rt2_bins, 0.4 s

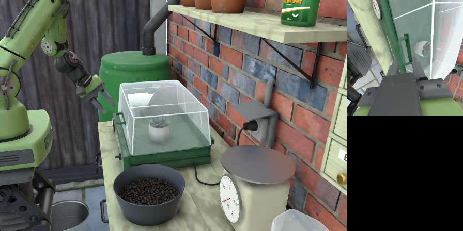R 342 180 184, 59 1 -80, 80 0 59, 36. Camera 285 -980 619, 25 89 -38, 96 -26 1

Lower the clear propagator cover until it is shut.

0 126 127 170 127 129 128 0
